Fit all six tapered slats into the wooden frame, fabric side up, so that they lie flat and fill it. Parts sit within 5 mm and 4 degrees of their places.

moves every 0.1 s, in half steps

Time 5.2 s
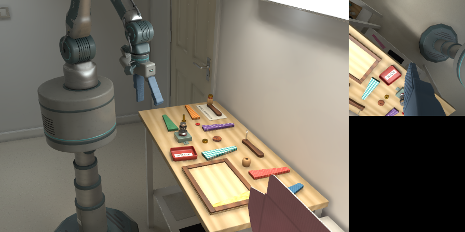C526 R468629548500600499430500571090e416507602

R499498501
E510502
E535508
E565516
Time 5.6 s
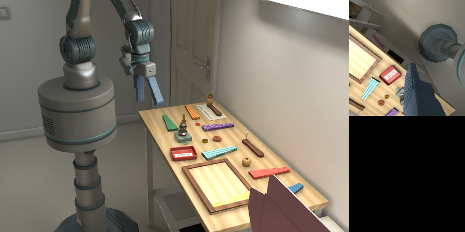C526 R469629548500600500430500571090e416507602

E587521
E589522
E568516
hold
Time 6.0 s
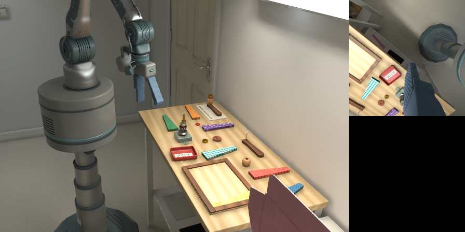C526 R469629548500600500430500571090e416507602

hold
hold
hold
hold
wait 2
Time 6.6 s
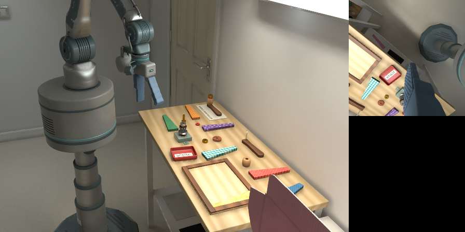C526 R469629548500600500430500571090e416507602

B499497500
B495489500
B490478500
B485467500
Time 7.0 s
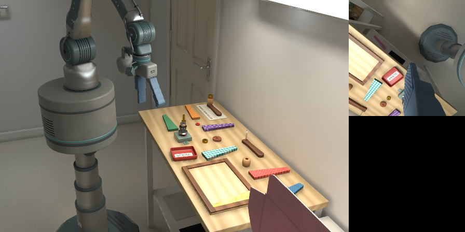C526 R471629542500600499430501571090e418507597

B481458500
B478450500
B475444500
B473440500
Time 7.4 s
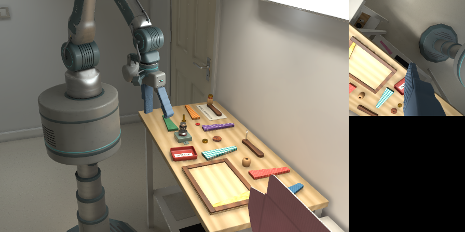C526 R479629519500600499430500571090e426507577

B472439500
B473439500
B474442501
B476446501
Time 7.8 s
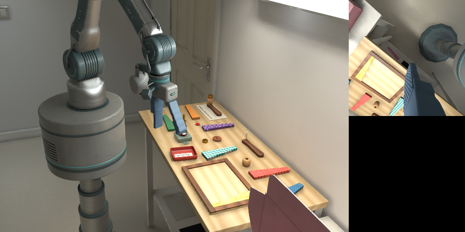C526 R488629493500600500430500571090e435507551

B479453500
B483461500
B487472500
B492482500
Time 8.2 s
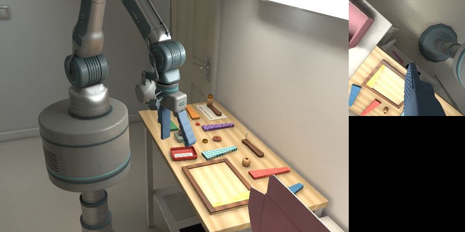C526 R494629477500600500430500571090e441507534

hold
hold
hold
hold
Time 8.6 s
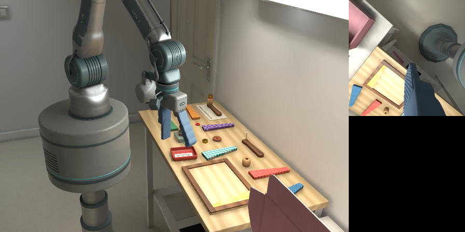C526 R494629478500600499430501571090e442507532

hold
hold
hold
hold
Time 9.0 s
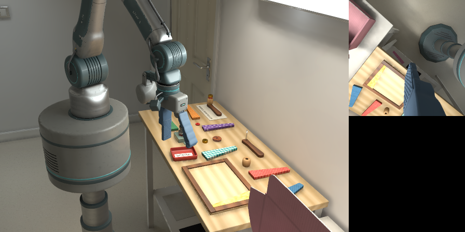C526 R494629477500600500430500571090e442507531

R519498512499502499500
R543500525499510496495
R567502540496530490500
R581502547494552483488
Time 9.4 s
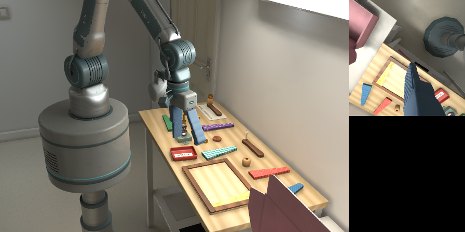C526 R503630481503600498437504578089e445507533

R584500549493566477500
R579498543495572473493
R574498541502572472500
R572500539505572472493
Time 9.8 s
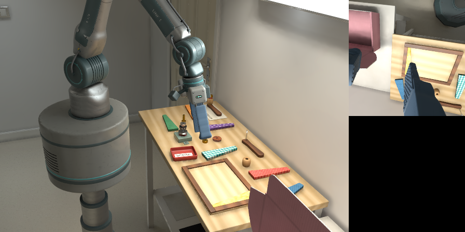C526 R520630491517598490484513598071e448507538

R569500536509574473500
R569500537513574474495
R566500538515574474500
R566502539518572475496
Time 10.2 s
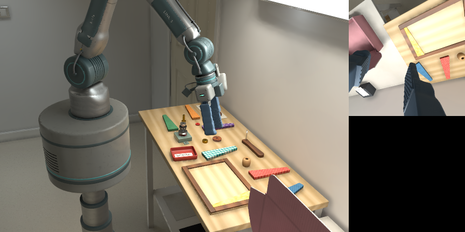C526 R537631500529595485545501589055e452508540

R564500539520572476500
R564500536524572478500
R563500539527572480500
R563500537530570481500
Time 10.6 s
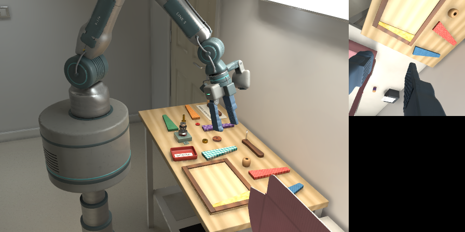C526 R551632508534593485582478553055e459511542

R562502540530570483500
R562502537531570485497
R561502539533570487500
R561502539534570487500
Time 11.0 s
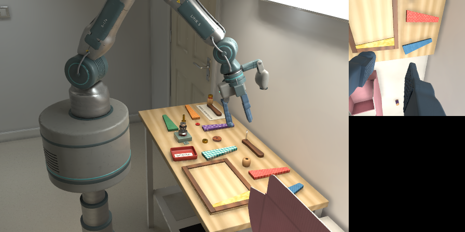C526 R565633516536592489593463500052e467515543

R563502539532570487500
R565504539533570488500
R564504540532570490500
R566504541532570489500
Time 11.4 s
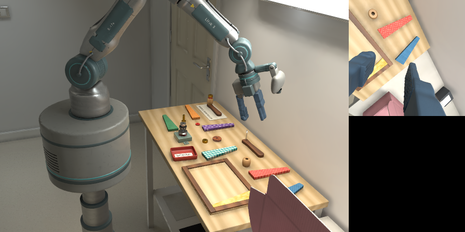C526 R580634525538592491576463446052e476520545

R569506542530570488500
R571508542528568487500
R573510543524558488500
R567512541520548488500
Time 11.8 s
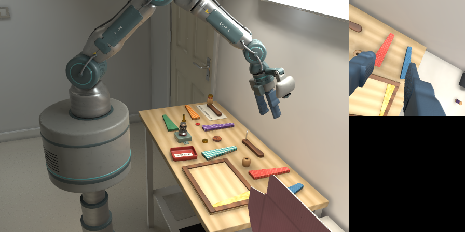C526 R593636533541591491544472415052e486528549

R550514529511528493500
R529514517505510496500
R510506507
R499500502
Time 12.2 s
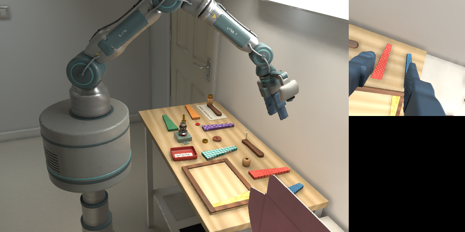C526 R602639537543590490532475408052e492533551

hold
R497496501500500500500
hold
hold
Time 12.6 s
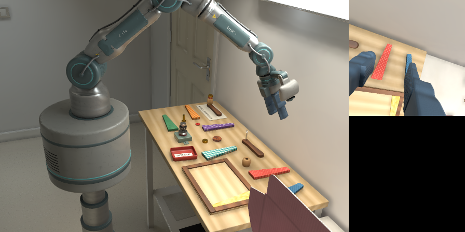C526 R602639537543590491532475408052e492533551

hold
hold
R494496499
R492494499
hold
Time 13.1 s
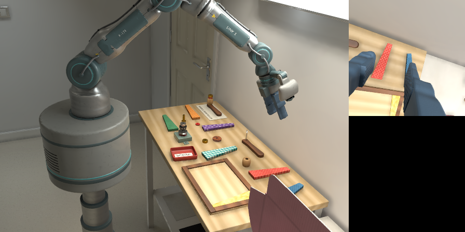C526 R601639537543590490532475408052e491533551

hold
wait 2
R496502500e504510500
R496512500e504520500
R497524501e504532500
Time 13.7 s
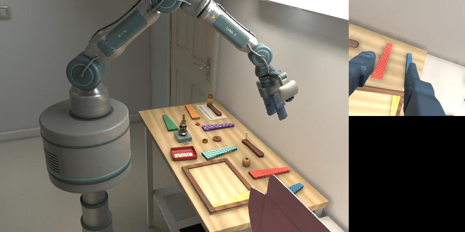C526 R601640537543590491532475408052e491534551

R497532501e504542500
R497540501e504548500
R496548500e507552499
R496548498e507552499
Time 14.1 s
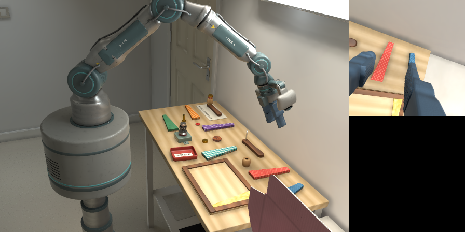C526 R601650537543590491532475408052e492543551

R496546498e507550499
R498538499e504546500
R497536501e504546500
R497538501e504546500
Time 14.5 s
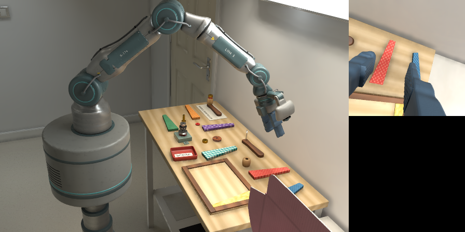C526 R601659537543590491532475408052e492552551

R496538500e504546500
R496534500e503544499
R496536500e503546499
R497540501e504548500
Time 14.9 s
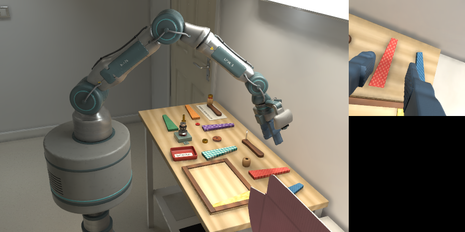C526 R601668537543590491532475408052e492561551

R498540499e504548500
R498538499e504546500
R496536500e503544499
R496538500e504546500
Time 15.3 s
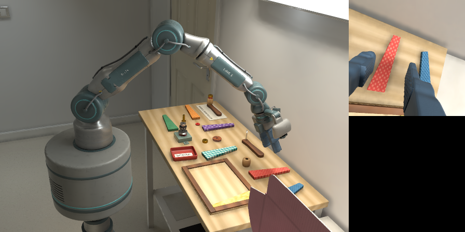C526 R601677537543590491532475408052e492570551

R497538501e504546500
R498536499e504546500
R498536499e503546499
R496538500e503548499
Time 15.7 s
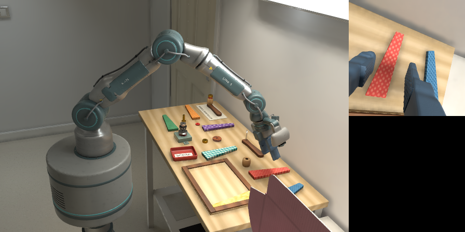C526 R601685537543590491532475408052e492579551

R497540501e503548499
R497536501e503546499
R498526499e500542500
R496516498e500530500
